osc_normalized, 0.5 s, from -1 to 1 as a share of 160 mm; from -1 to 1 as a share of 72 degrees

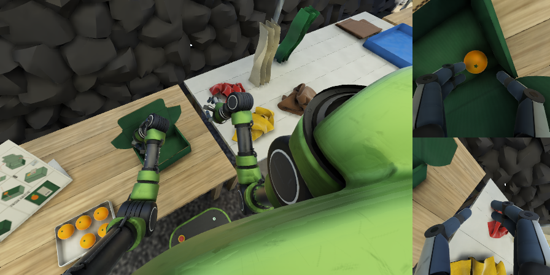R 556 -305 1020, 83 -3 -55, 43 -60 68, 34, tips 0 -26 146, 12 25 146, -12 25 147. L 572 47 885, 6 14 -99, 45 88 15, 55, tips 0 37 145, 12 -36 146, -12 -36 146. Base. Head -29 60. Camera 92 -33 1669, 43 -24 -87, -48 -88 0

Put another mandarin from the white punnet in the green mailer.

[0.000, 0.000, 0.000, 0.000, 0.000, 0.000, 0.45, 0.000, 0.000, 0.000, 0.000, 0.000, 0.000, 0.000, 0.000, 0.000, -0.003, -0.006, 0.124, 0.000, 0.000, 0.000, 0.09, 0.000, 0.004, -0.006, 0.000, 0.000, 0.000, 0.000, 0.000, 0.000, 0.000, 0.000, 0.000, 0.000, 0.000]
